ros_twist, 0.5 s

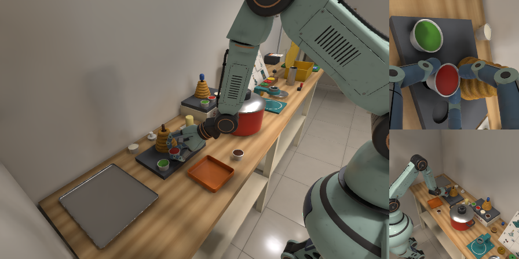R 559 98 67, 72 31 -62, 63 -66 40, 33, tips 0 -28 146, 13 8 141, -26 16 147. Base. Camera 114 500 545, 53 -64 -55, -79 -61 -5

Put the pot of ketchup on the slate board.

twist: {linear: {x: 0.000, y: -0.002, z: -0.018}, angular: {x: 0.00, y: 0.00, z: 0.00}}
gripper: {position: 0.018}
thumb: {thumb_x: 0.000, thumb_y: 0.000, thumb_z: 0.000}
index: {index_x: 0.000, index_y: 0.000, index_z: 0.000}
middle: {middle_x: 0.000, middle_y: 0.000, middle_z: 0.000}
cmd_vel: {linear: {x: 0.000, y: 0.000}, angular: {z: 0.000}}
